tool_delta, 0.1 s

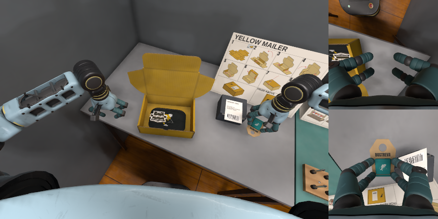R 382 546 262, 0 100 0, -79 0 61, 34, tips 19 -26 131, 19 25 130, -19 25 130, -19 -26 130. L -214 532 298, -1 100 0, -99 -1 13, 36, tips 19 26 110, 19 -26 110, -19 -26 111, -19 26 111. Base. Head 6 59. Camera 1468, 0 86 51, 100 0 0

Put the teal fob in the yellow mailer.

R534564496500500477485t500507499i500489497m500488497r500513497 L500500500500500500501t500502500i500500500m500500501r500501500 E501500
